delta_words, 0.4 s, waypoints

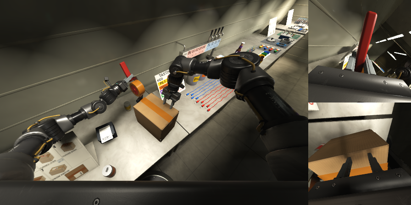R 94 554 445, -14 98 -15, 73 0 -68, 48. L -161 425 594, 59 -18 79, 62 -53 -58, 22. Base. Head 0 50. Camera 786, 0 77 64, 100 0 0

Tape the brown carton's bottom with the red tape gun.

R down 9 tipaway 0 L right 1 down 2 away 4 tipaway 0 close 22 E499500
